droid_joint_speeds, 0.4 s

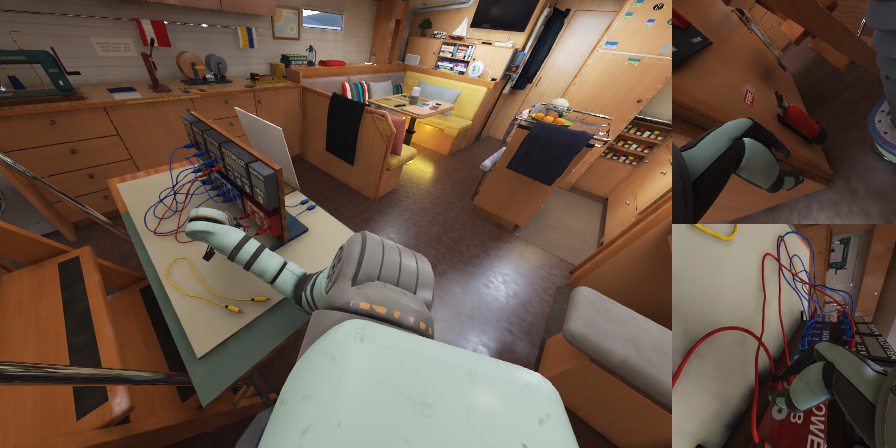R joints 22 22 11 98 8 -111 35, 464 -503 908, -31 -59 -75, 88 -47 0, 3, tips 11 28 104, 14 49 106, 6 38 53. L joints -27 31 -23 75 5 3 16, 130 339 538, 0 0 -100, -99 17 0, 13, tips 13 -21 105, 13 -57 105, 5 -37 62. Torso joints 280. Base. Head -72 40. Camera 62 -81 1415, 17 -73 -66, -95 -30 8

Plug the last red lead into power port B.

[-0.01, 0.01, 0.01, 0.01, 0.01, 0.01, -0.01, 1.00, 0.000, 0.000, 0.000, 0.000, 0.000, 0.000, 0.000, 0.000, 0.002, 0.00, 0.00, 0.00, 0.00, 0.00, 0.00, 0.00, 0.84, 0.000, 0.000, 0.000, 0.000, 0.000, 0.000, 0.000, 0.000, 0.000, 0.000, 0.000, 0.000, 0.000, 0.00, 0.00]
